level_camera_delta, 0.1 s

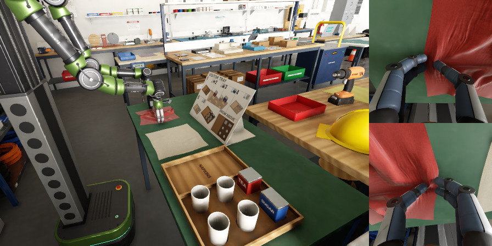R -181 562 1100, 1 100 0, 32 0 -95, 14, tips 0 -16 145, 12 16 146, -12 15 146. L -257 562 1296, 0 100 0, 32 0 -95, 13, tips 0 15 145, 12 -16 146, -12 -15 146. Base. Camera 579, -2 47 88, 100 4 0

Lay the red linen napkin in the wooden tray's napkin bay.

R499502498499500500499t500502500i500501501m500500501 L498503501501500501499t500498500i500499501m500499501 B500500500
